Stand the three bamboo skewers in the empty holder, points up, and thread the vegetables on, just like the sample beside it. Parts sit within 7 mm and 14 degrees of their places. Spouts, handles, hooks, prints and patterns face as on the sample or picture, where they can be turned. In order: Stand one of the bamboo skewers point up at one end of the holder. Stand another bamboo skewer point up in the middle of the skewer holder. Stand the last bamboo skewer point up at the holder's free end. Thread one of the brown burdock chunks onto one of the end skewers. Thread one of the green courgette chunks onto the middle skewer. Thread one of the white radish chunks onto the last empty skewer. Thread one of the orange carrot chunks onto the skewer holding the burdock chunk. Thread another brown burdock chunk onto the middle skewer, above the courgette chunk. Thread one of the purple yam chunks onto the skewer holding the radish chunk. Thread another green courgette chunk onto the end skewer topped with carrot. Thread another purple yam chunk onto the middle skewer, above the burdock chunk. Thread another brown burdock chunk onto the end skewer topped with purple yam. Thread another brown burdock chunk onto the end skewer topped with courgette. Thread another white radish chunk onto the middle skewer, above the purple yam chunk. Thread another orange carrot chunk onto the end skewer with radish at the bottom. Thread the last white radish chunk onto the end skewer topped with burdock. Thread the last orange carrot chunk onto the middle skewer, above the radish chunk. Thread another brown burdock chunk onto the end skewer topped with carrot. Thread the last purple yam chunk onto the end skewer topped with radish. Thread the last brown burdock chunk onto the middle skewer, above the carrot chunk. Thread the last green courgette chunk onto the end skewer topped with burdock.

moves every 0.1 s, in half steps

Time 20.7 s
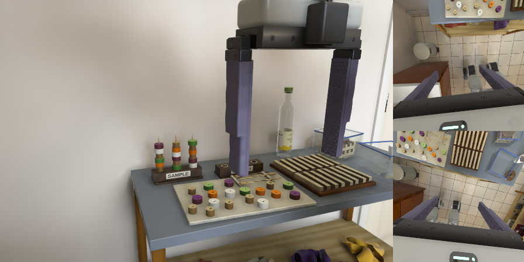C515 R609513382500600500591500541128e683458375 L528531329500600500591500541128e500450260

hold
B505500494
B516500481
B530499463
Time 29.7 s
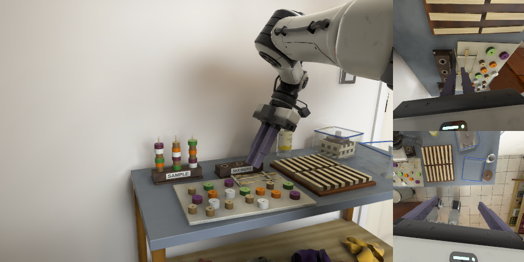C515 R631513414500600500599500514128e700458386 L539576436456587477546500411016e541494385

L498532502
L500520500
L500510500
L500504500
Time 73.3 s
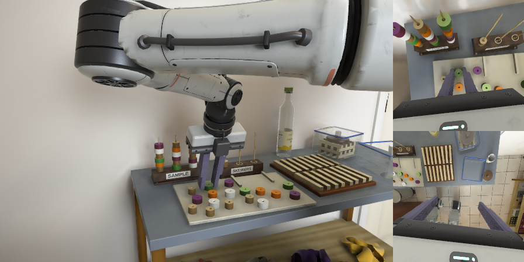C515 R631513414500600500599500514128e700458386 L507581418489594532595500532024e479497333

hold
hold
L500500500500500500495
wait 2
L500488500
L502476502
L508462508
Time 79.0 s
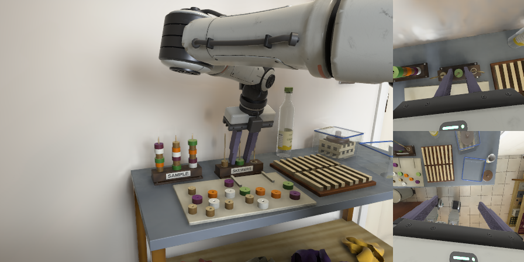C515 R631513414500600500599500514128e700457387 L531576447489594532595500531035e498495364

L508498472
L514498444500498500500
L518496420500496500500e468486462
L516496402500492500500e466486458
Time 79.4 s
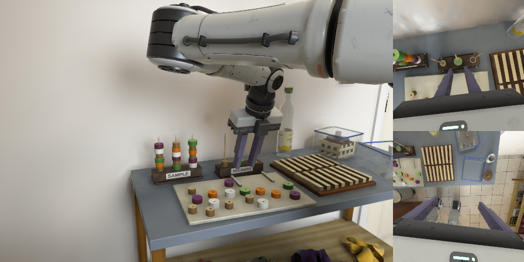C515 R631513414500600500599500514128e700458386 L534576435489594532595500533035e493494359

L512496392500490500500e464492450
L510496388500490500500e466494450
L508498388498490500500
L510494396498490500500
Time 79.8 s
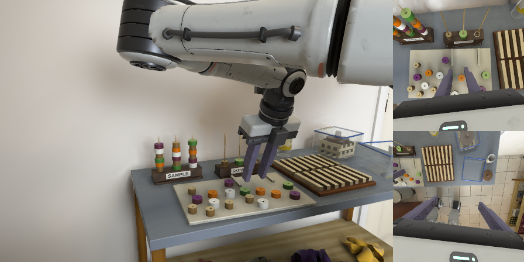C515 R631513414500600500599500514128e700457386 L536574412486594532592500540035e486493348

L508500404498492500500
L506498432498494500500
L504500458
L502500482498498500500
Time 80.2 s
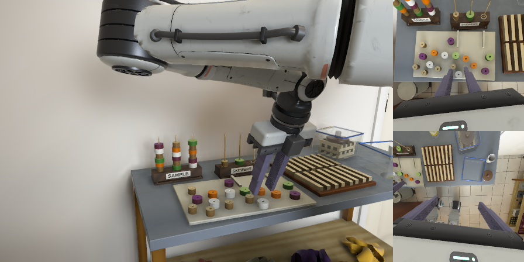C515 R631513413500600500599500514128e700457387 L537574396485594531590500544035e482494342

L500500494
hold
hold
L500508502
L500518502
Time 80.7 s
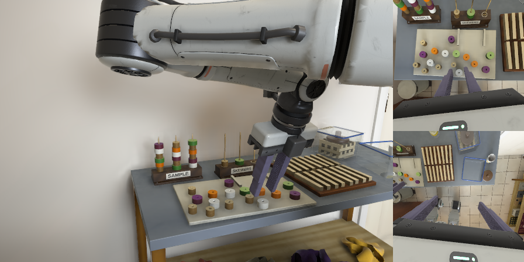C515 R631513414500600500599500514128e700457387 L537574395485594531590500544035e482494342

L500528500
L500532498
L500526500
L500518500e500502504
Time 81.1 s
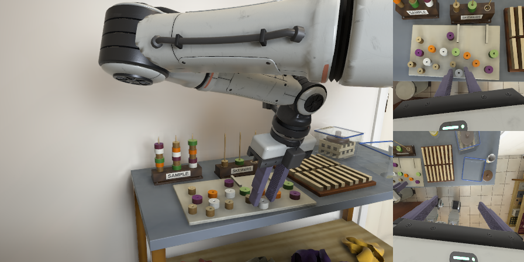C515 R631513414500600500599500514128e700457387 L537580395485594531590500544035e483497343

Le500496502
L500502500
hold
L500500500500502500483
